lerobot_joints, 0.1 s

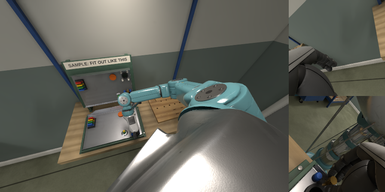R joints 42 48 -66 101 92 -88 -106, 289 -214 57, 2 3 -100, -87 48 0, 15, tips 15 32 124, 24 61 126, 7 62 125. L joints 11 65 -5 144 49 -88 49, 362 302 255, 0 0 -100, -100 0 0, 96, tips 15 12 123, 21 -106 124, 4 -106 125. Torso joints 435. Base. Head -50 46. Camera 84 -61 633, 45 -53 -72, -76 -65 0
{"right_j1.pos": 42.5, "right_j2.pos": 48.0, "right_j3.pos": -66.1, "right_j4.pos": 101.4, "right_j5.pos": 92.2, "right_j6.pos": -88.3, "right_j7.pos": -106.3, "right_grip.pos": 15, "right_thumb_x.pos": 14.9, "right_thumb_y.pos": 31.7, "right_thumb_z.pos": 124.1, "right_index_x.pos": 24.1, "right_index_y.pos": 60.6, "right_index_z.pos": 125.7, "right_middle_x.pos": 6.5, "right_middle_y.pos": 61.9, "right_middle_z.pos": 125.0, "left_j1.pos": 10.9, "left_j2.pos": 65.3, "left_j3.pos": -5.0, "left_j4.pos": 144.0, "left_j5.pos": 48.8, "left_j6.pos": -88.5, "left_j7.pos": 49.1, "left_grip.pos": 100, "left_thumb_x.pos": 15.2, "left_thumb_y.pos": 12.0, "left_thumb_z.pos": 123.1, "left_index_x.pos": 21.2, "left_index_y.pos": -105.7, "left_index_z.pos": 124.2, "left_middle_x.pos": 4.1, "left_middle_y.pos": -106.2, "left_middle_z.pos": 125.3, "t1.pos": 434.7, "forward.pos": 0.0, "left.pos": 0.0, "turn_left.pos": 0.0, "pan.pos": -49.8, "tilt.pos": 46.0}

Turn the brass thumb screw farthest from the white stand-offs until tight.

{"right_j1.pos": 42.5, "right_j2.pos": 48.1, "right_j3.pos": -66.1, "right_j4.pos": 101.4, "right_j5.pos": 92.2, "right_j6.pos": -88.2, "right_j7.pos": -106.3, "right_grip.pos": 7, "right_thumb_x.pos": 14.9, "right_thumb_y.pos": 35.7, "right_thumb_z.pos": 124.1, "right_index_x.pos": 24.1, "right_index_y.pos": 57.1, "right_index_z.pos": 125.2, "right_middle_x.pos": 6.6, "right_middle_y.pos": 57.3, "right_middle_z.pos": 125.0, "left_j1.pos": 10.9, "left_j2.pos": 65.3, "left_j3.pos": -5.0, "left_j4.pos": 144.0, "left_j5.pos": 48.8, "left_j6.pos": -88.5, "left_j7.pos": 49.1, "left_grip.pos": 100, "left_thumb_x.pos": 15.1, "left_thumb_y.pos": 12.0, "left_thumb_z.pos": 123.1, "left_index_x.pos": 21.2, "left_index_y.pos": -105.7, "left_index_z.pos": 124.2, "left_middle_x.pos": 4.1, "left_middle_y.pos": -106.2, "left_middle_z.pos": 125.3, "t1.pos": 434.7, "forward.pos": 0.2, "left.pos": 0.0, "turn_left.pos": 0.0, "pan.pos": -49.8, "tilt.pos": 46.0}
